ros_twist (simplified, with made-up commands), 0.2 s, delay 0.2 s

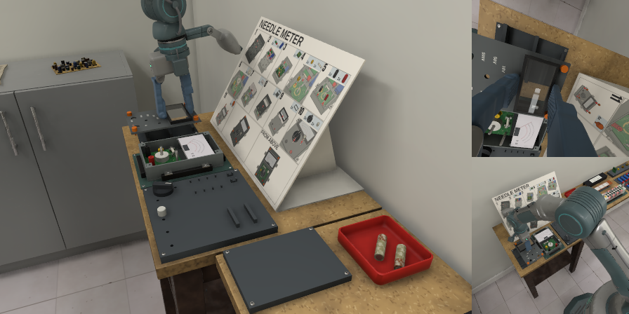R 659 48 58, 11 -2 -99, 97 -21 11, 53. Base. Camera 282 -766 431, 46 73 -50, 84 -55 -3

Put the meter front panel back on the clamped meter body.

twist: {linear: {x: -0.032, y: -0.196, z: 0.001}, angular: {x: 0.00, y: 0.01, z: -0.02}}
gripper: {position: 0.050}
cmd_vel: {linear: {x: 0.000, y: 0.000}, angular: {z: 0.00}}
